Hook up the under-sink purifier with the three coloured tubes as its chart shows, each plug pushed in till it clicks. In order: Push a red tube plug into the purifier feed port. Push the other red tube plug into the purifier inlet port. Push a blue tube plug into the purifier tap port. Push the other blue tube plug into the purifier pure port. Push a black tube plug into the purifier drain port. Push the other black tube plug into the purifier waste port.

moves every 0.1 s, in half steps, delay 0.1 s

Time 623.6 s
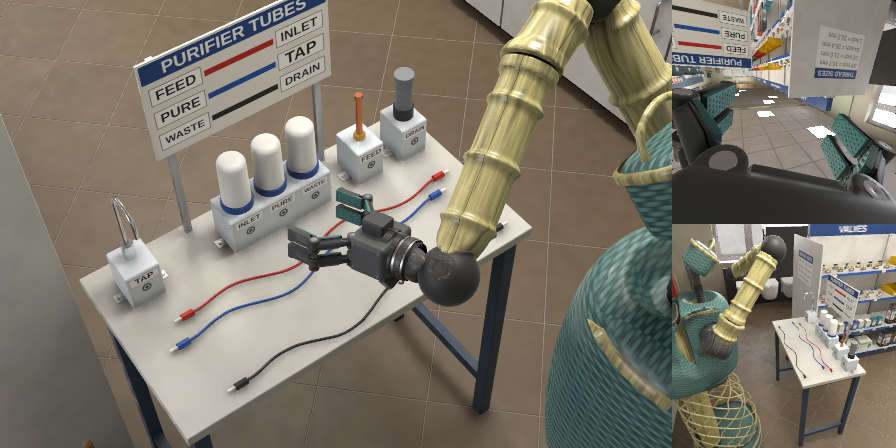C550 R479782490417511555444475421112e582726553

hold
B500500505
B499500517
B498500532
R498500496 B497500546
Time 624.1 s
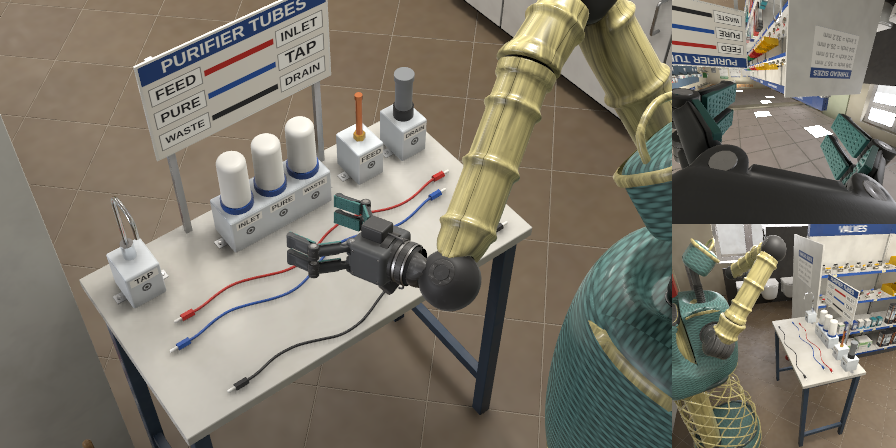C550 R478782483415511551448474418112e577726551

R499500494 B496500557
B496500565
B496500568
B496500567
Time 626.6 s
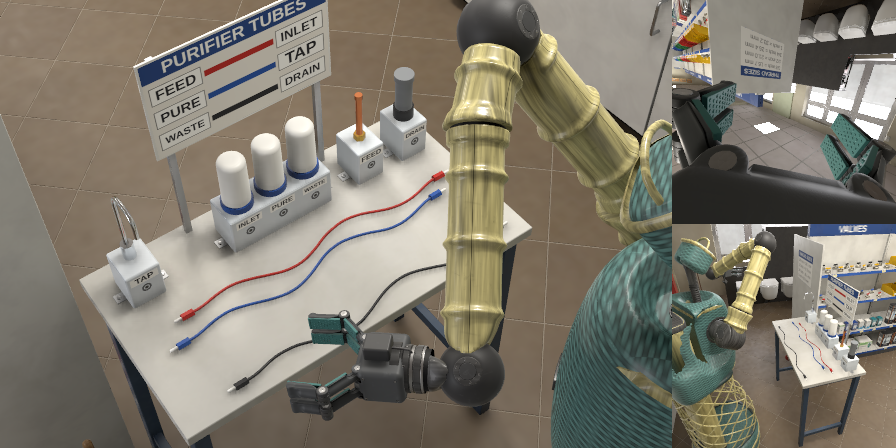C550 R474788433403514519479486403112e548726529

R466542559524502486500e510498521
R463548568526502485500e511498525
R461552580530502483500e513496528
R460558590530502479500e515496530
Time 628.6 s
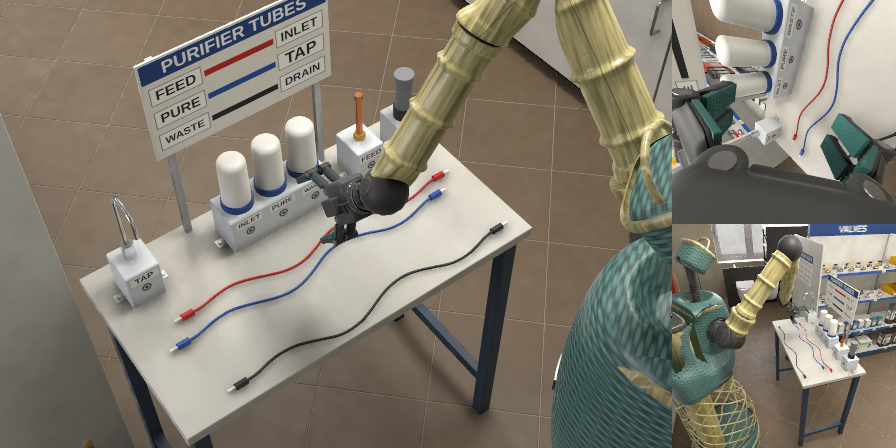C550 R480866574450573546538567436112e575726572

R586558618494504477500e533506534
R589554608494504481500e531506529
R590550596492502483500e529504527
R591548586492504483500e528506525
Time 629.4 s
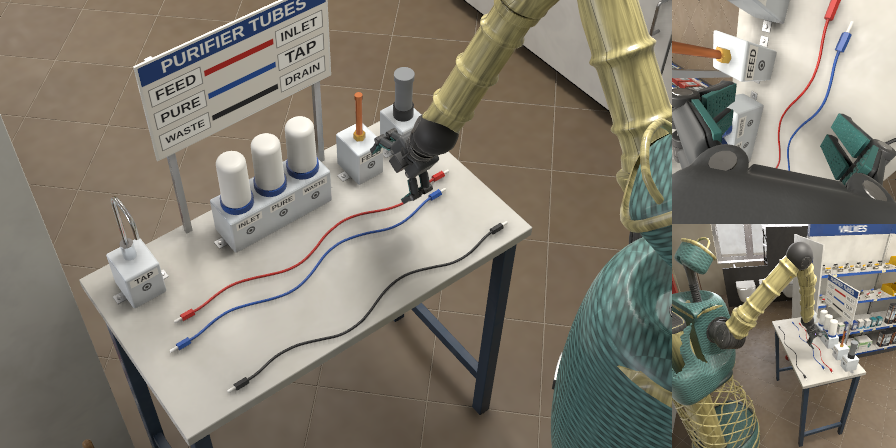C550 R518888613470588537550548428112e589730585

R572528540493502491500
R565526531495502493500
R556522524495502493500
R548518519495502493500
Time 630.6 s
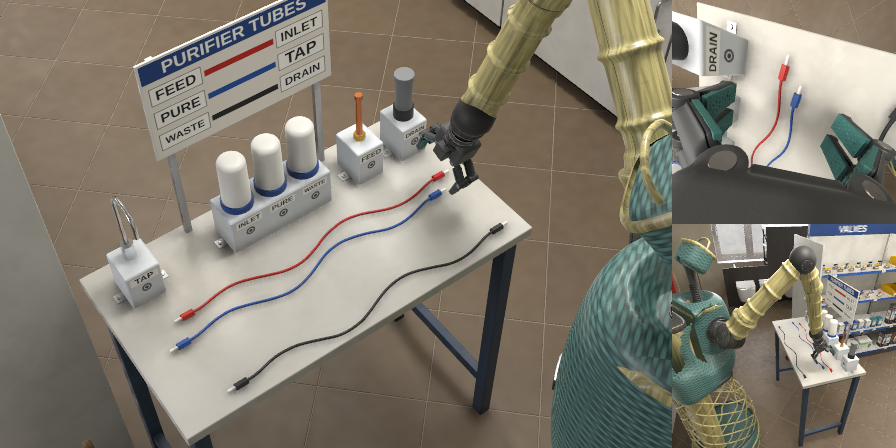C550 R542897625479593529553536423112e596732591

R500500500500500500460
R500498498500500500460
R500498498500500500460
R500498498500500500474
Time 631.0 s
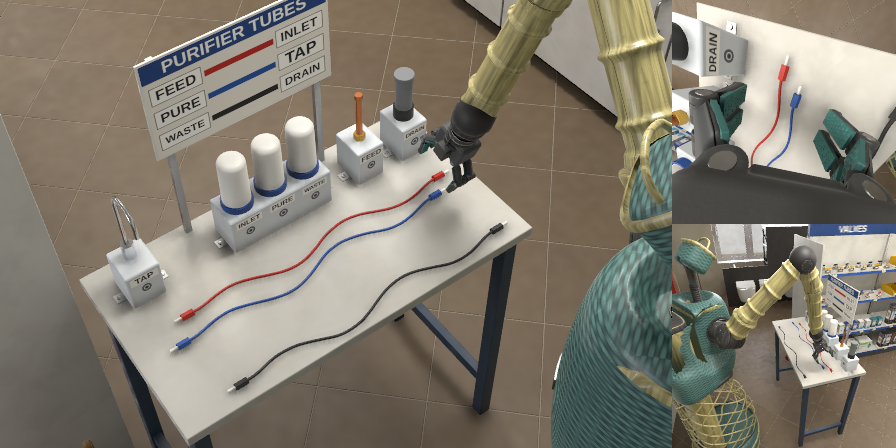C550 R542897625479593529553536423083e596732591

R500500500
hold
hold
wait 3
R500498498
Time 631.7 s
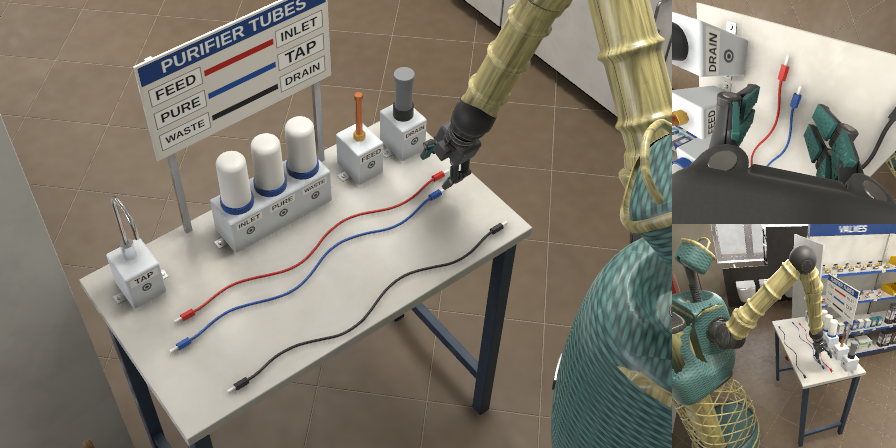C550 R542897625479593529553536423071e596732591

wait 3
R497512508495500493460
R494524519489502489460
R488526521487502487460
R488522519487502489472
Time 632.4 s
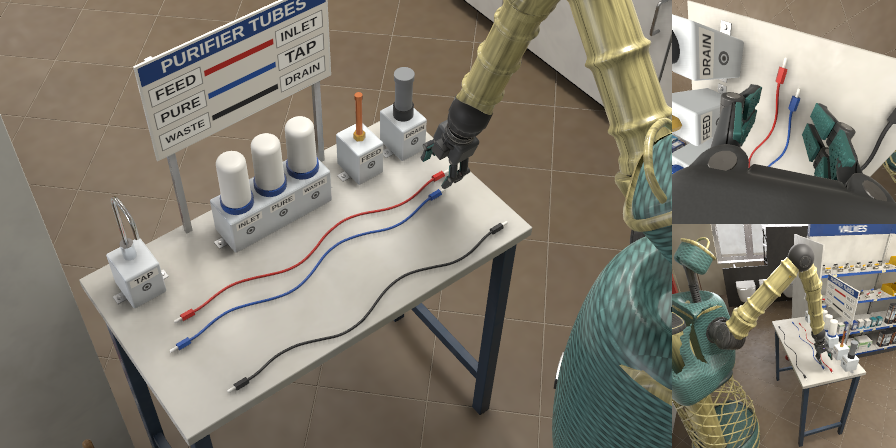C550 R541901628484596524554529421045e571733579

R492520517489502489500
R494524521487502487500e378558441
R489534527484502484500e391576462
R489540531482502482500e402588476
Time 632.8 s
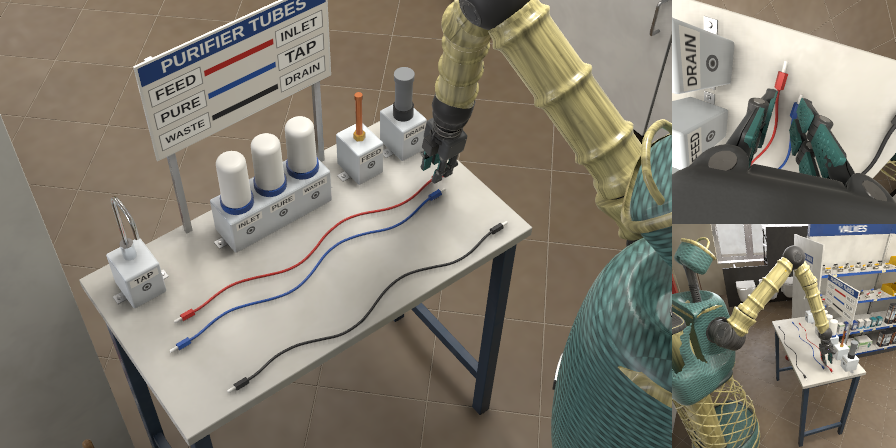C550 R539905631492598515555517418029e549742567

R491544525484502482500e424582492
R494542515489500489500e453564505
R499536508496500496500
R502528502
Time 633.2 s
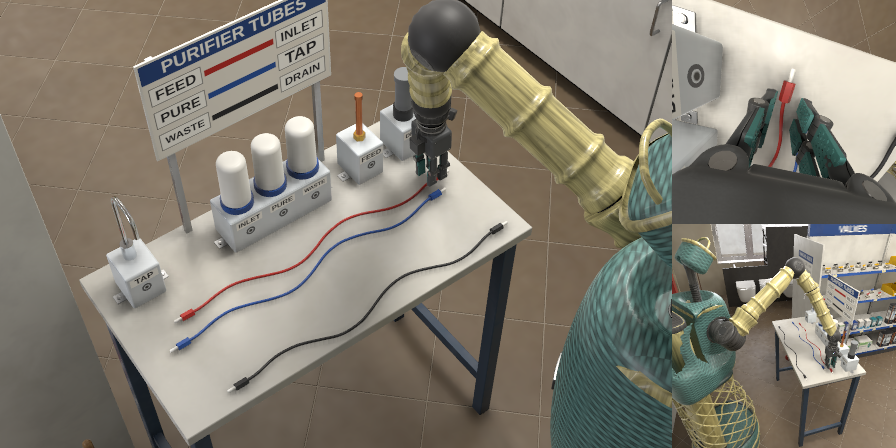C550 R537916637505600503556500417029e531761566

R502516500
hold
hold
hold
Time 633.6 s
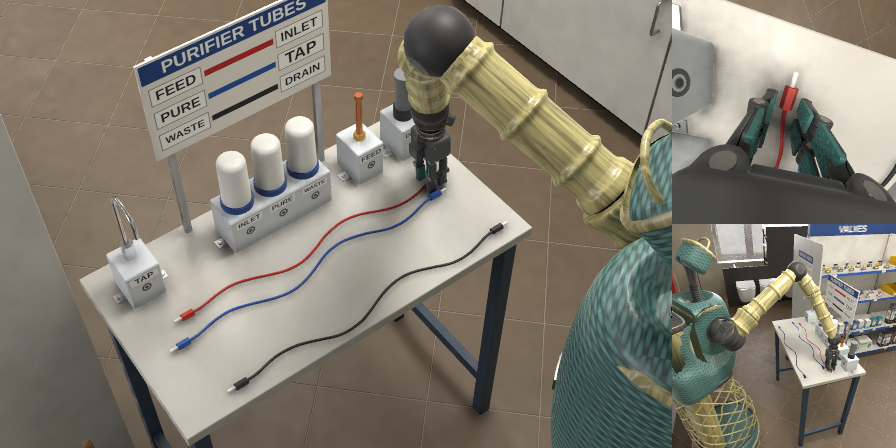C550 R537919637505600503555500417029e531763567

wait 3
R500502498
R498504496498498500500
hold
R500502498
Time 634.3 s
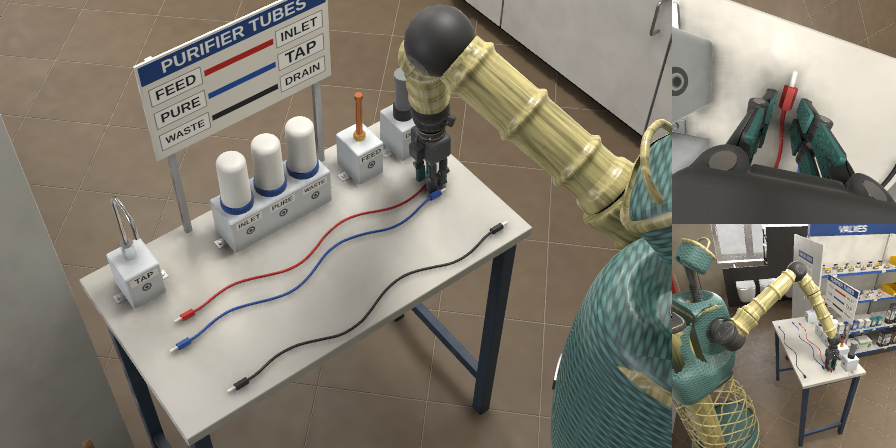C550 R537920637505600502556499417029e531763567

hold
hold
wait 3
R500498500500500500471
hold
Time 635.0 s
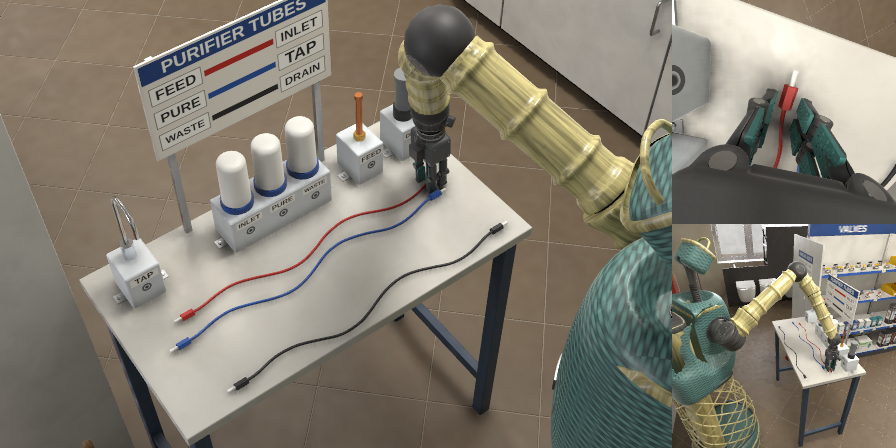C550 R537920637505600502556499417029e531763568

hold
hold
hold
hold
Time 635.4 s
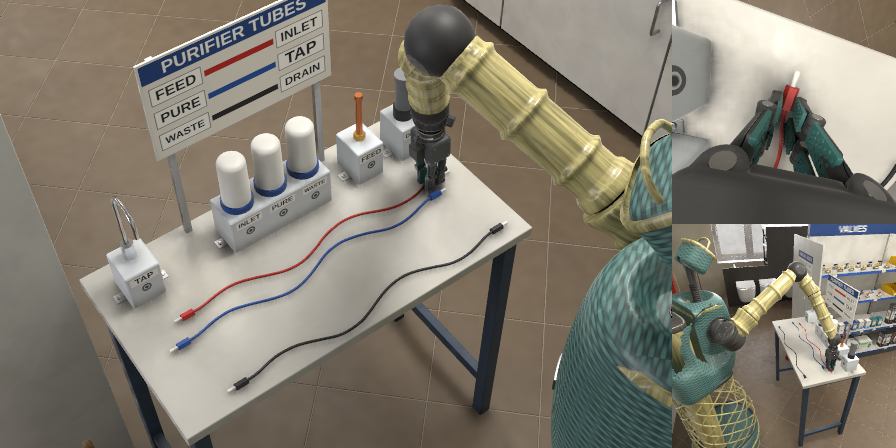C550 R537920637505600502556499417015e531763568

R500488498502496500500
R500468498502490502500
R498456498504482502500
R496458496506472503500
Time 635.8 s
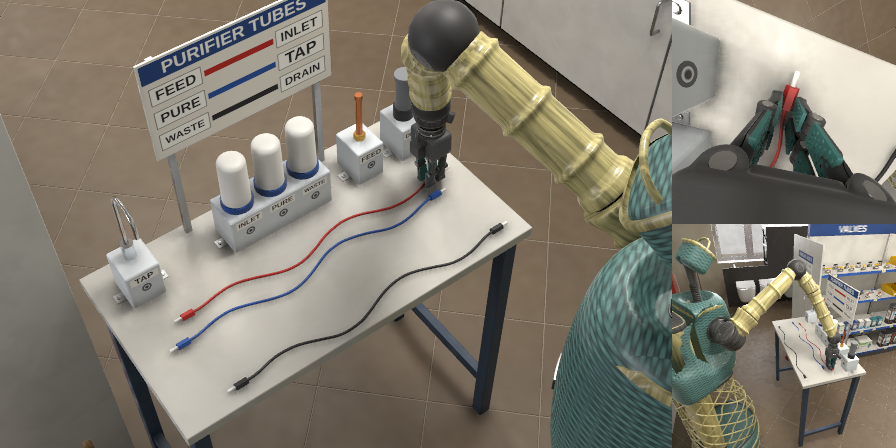C550 R537914637503600504563502422015e534757566

R491470491506464505500
R487480489506464505500
R485486486506464505500
R484488482506464505500
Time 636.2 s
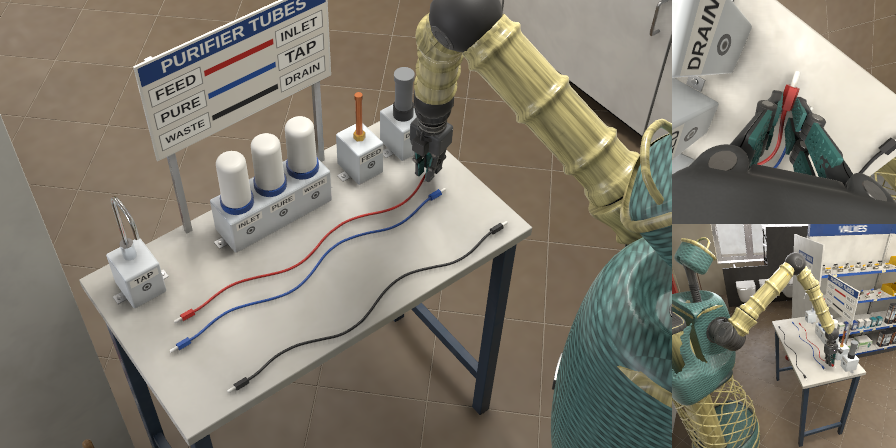C550 R534909634498600509581507442015e543748568

R482488482506464503500
R482490482506464503500
R480492482506464503500
R480494484506464501500
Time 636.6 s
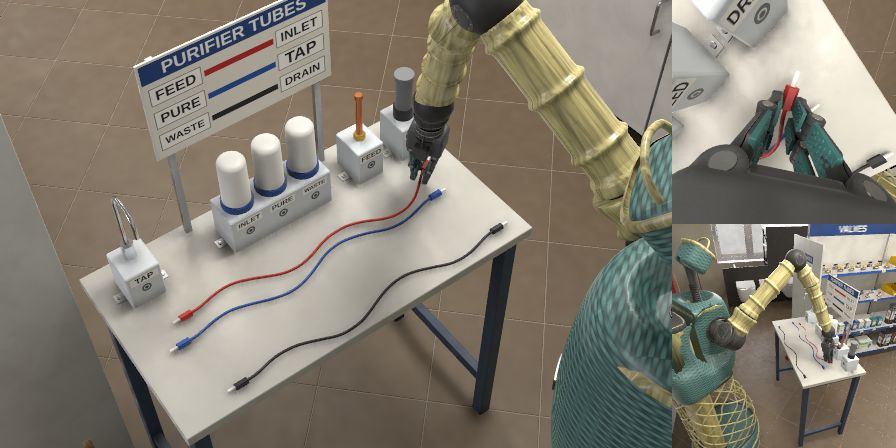C550 R530907631493599513594511468015e551743571

R480496484504464498500
R478498484502464498500
R479498486500464496500
R479500488498464496500
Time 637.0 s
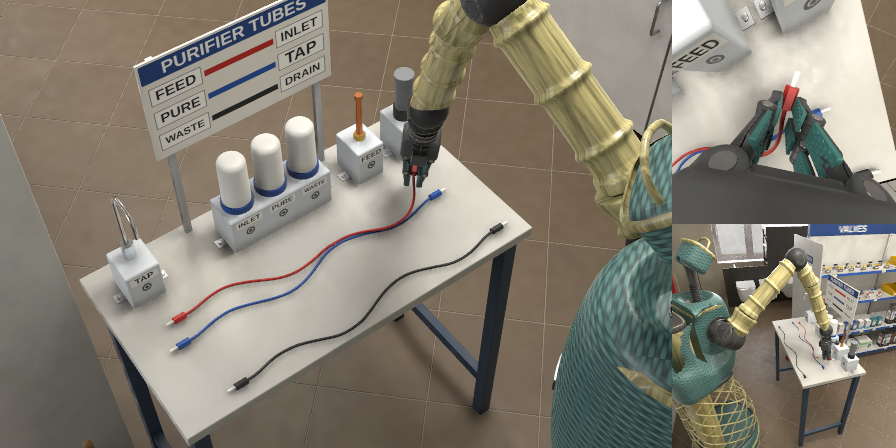C550 R525907627491599513599510495015e552742572

R477502488499464494500
R477502488499464494500
R477502490497464494500
R479502492497464494500
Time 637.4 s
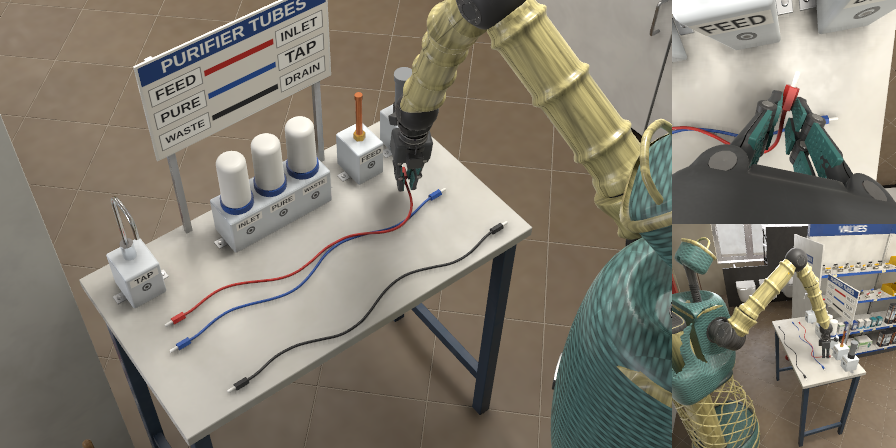C550 R520907625493599509597505523015e551743571

R478504496497464494500
R478506500497464494500
R479506508497466494500
R482504514496472496500
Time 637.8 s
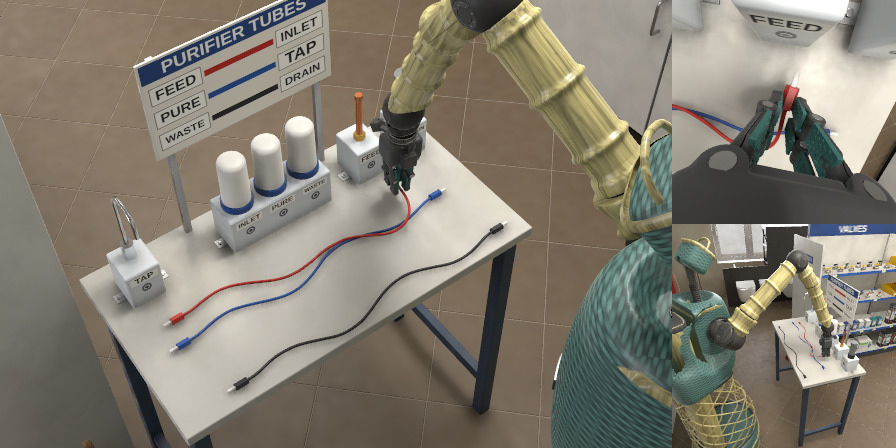C550 R516909625496600505587501549015e549746573

R488502515498480498500
hold
R498500502500498500500
hold
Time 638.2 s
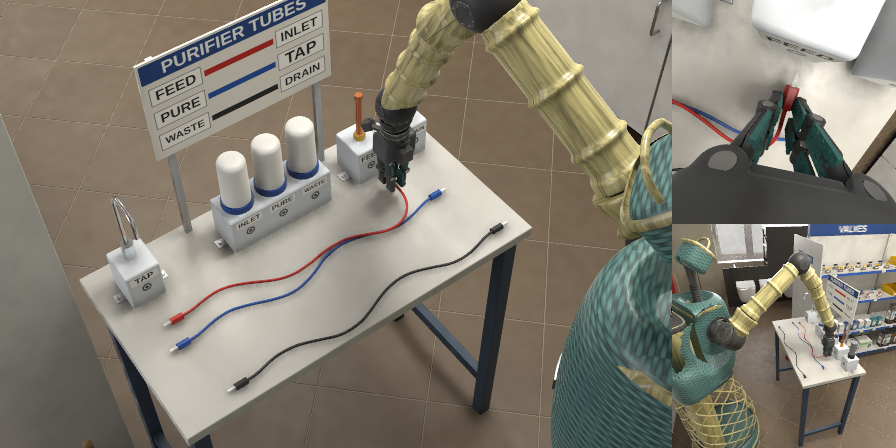C550 R514909627497600504583501556015e549747575

R500498498
hold
hold
hold
R489500507500498498500
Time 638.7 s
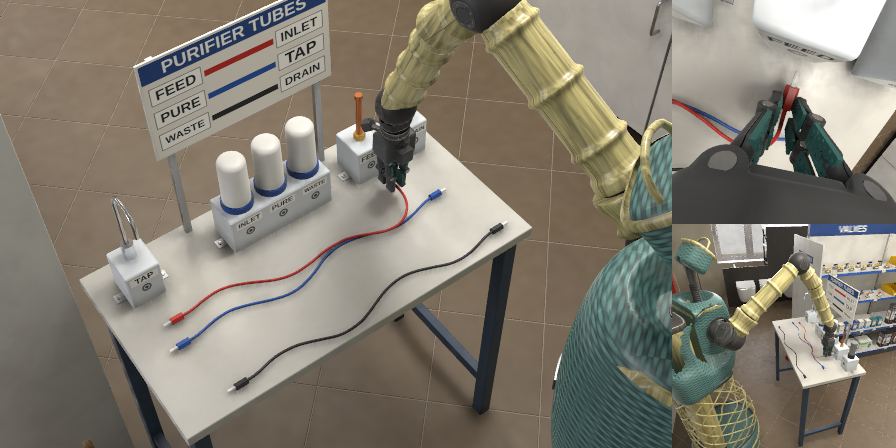C550 R514909627497600504583500556015e549747575

R478500514500496498500
R478500516
R486500515
R493500513
